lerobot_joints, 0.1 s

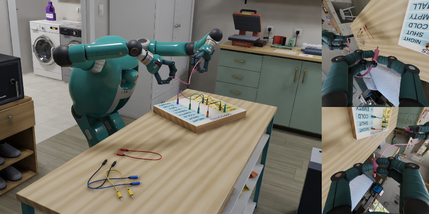R joints 100 103 -59 113 123 -45 -37, 544 -230 304, 51 62 -59, 11 64 76, 5, tips 0 -13 130, 12 10 130, -12 10 130. L joints 110 44 -46 69 115 -82 -57, 579 -30 308, -7 -73 -68, 31 63 -71, 1, tips 0 12 130, 12 -10 132, -12 -3 129. Torso joints 396. Base. Camera 1202 -1532 705, -45 82 -35, 87 50 6
{"right_j1.pos": 100.1, "right_j2.pos": 102.5, "right_j3.pos": -58.6, "right_j4.pos": 112.8, "right_j5.pos": 123.3, "right_j6.pos": -45.2, "right_j7.pos": -36.9, "right_grip.pos": 4, "right_thumb_x.pos": 0.0, "right_thumb_y.pos": -12.9, "right_thumb_z.pos": 130.1, "right_index_x.pos": 11.5, "right_index_y.pos": 9.5, "right_index_z.pos": 130.5, "right_middle_x.pos": -11.5, "right_middle_y.pos": 9.5, "right_middle_z.pos": 130.5, "left_j1.pos": 110.0, "left_j2.pos": 44.2, "left_j3.pos": -45.6, "left_j4.pos": 69.3, "left_j5.pos": 115.0, "left_j6.pos": -82.1, "left_j7.pos": -56.8, "left_grip.pos": 1, "left_thumb_x.pos": 0.0, "left_thumb_y.pos": 11.9, "left_thumb_z.pos": 129.6, "left_index_x.pos": 11.5, "left_index_y.pos": -10.3, "left_index_z.pos": 132.3, "left_middle_x.pos": -11.5, "left_middle_y.pos": -3.0, "left_middle_z.pos": 129.4, "t1.pos": 395.5, "forward.pos": 0.0, "left.pos": 0.0, "turn_left.pos": 0.0}

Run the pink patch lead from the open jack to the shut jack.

{"right_j1.pos": 105.2, "right_j2.pos": 99.2, "right_j3.pos": -58.7, "right_j4.pos": 118.0, "right_j5.pos": 104.9, "right_j6.pos": -54.1, "right_j7.pos": -20.7, "right_grip.pos": 0, "right_thumb_x.pos": 0.0, "right_thumb_y.pos": 3.0, "right_thumb_z.pos": 119.0, "right_index_x.pos": 11.5, "right_index_y.pos": -3.5, "right_index_z.pos": 122.5, "right_middle_x.pos": -11.5, "right_middle_y.pos": -2.5, "right_middle_z.pos": 122.5, "left_j1.pos": 110.9, "left_j2.pos": 43.6, "left_j3.pos": -45.6, "left_j4.pos": 69.0, "left_j5.pos": 114.8, "left_j6.pos": -82.1, "left_j7.pos": -56.0, "left_grip.pos": 0, "left_thumb_x.pos": 0.0, "left_thumb_y.pos": 6.3, "left_thumb_z.pos": 126.1, "left_index_x.pos": 11.5, "left_index_y.pos": -2.3, "left_index_z.pos": 128.2, "left_middle_x.pos": -11.5, "left_middle_y.pos": -3.1, "left_middle_z.pos": 129.6, "t1.pos": 395.5, "forward.pos": 0.0, "left.pos": 0.0, "turn_left.pos": 0.0}
